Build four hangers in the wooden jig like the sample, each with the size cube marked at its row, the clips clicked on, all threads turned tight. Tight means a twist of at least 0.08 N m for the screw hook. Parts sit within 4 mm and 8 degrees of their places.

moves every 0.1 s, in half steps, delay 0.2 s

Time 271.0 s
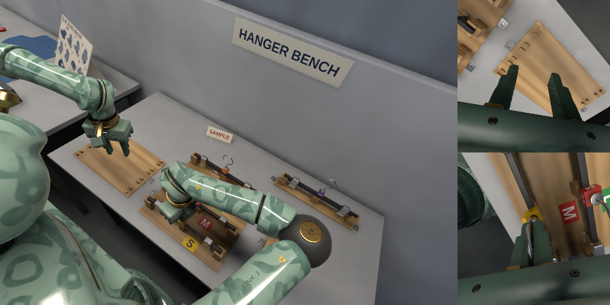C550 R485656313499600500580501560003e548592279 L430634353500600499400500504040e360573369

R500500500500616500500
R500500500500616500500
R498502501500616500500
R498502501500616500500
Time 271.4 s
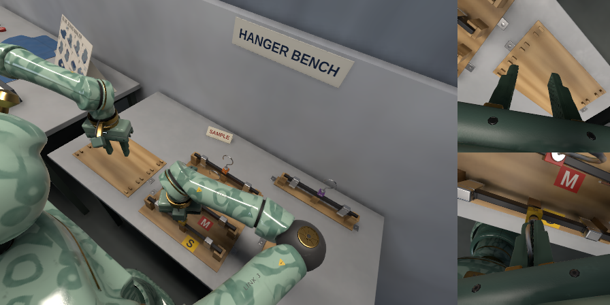C550 R485657313499600499597500477003e549599279 L430634353500600499400500504040e359573369

R498502501500616500500
R499502498500616500500
R499502498500616500500
R499502498500600500540
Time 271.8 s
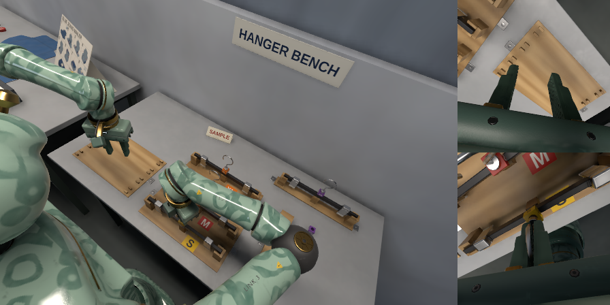C550 R485657313500600500545500411003e548606279 L430634353500600499400500504040e359573369

R499500498500518500540
R500500500500430500540
R500498500500388500513
R500498500500382500500
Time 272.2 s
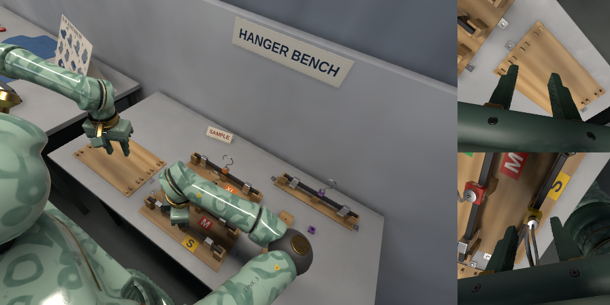C550 R485657313500600500530500405055e548607279 L430634353500600499400500504040e360573369

R499498498500382500500
R499498498500380500500
R500498500500380500500
R500498500500380500500
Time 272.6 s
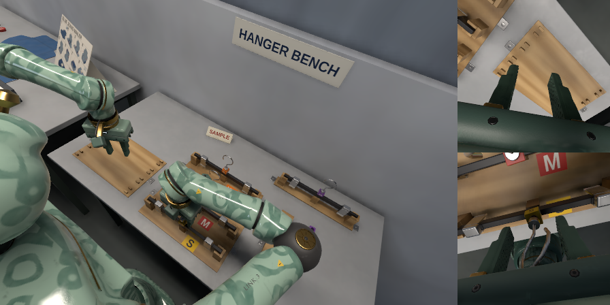C550 R485657313500600500593500464056e549599279 L430634353500600499400500504040e360573369

R500498500500380500500
R499498498500382500500
R499498498500382500500
R500498500500396500460
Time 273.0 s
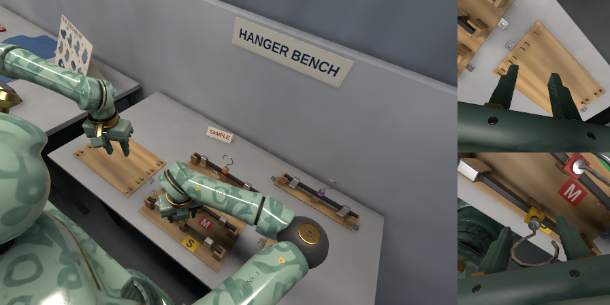C550 R485657313500600500586500550056e548592280 L430634353500600499400500504040e360573369

R500500500500480500460
R499500498500570500460
R499500498500612500492
R500500500500620500495
